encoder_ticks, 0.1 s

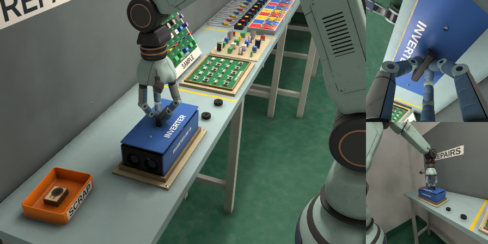R joints 3 8 105 0 59 -3, 412 -22 115, -7 0 -100, 100 1 -7, 8, tips 0 -16 147, 6 8 143, -6 8 144. Torso joints 148. Base. Camera 48 700 613, 33 -77 -54, -92 -39 0
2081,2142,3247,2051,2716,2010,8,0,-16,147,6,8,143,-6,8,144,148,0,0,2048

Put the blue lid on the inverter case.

2081,2146,3251,2051,2707,2010,0,0,2,137,-5,-4,134,5,-4,135,148,0,0,2048
